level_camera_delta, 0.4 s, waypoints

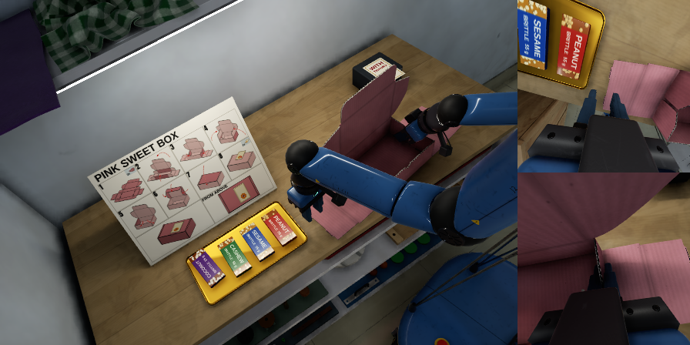R 257 906 778, -37 82 45, 77 0 63, 7. L -27 854 516, 0 100 0, 77 -1 64, 28. Base. Camera 927, -15 78 61, 98 19 0

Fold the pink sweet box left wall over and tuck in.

R503509501501501500494 L490535492500500501482 B500500500
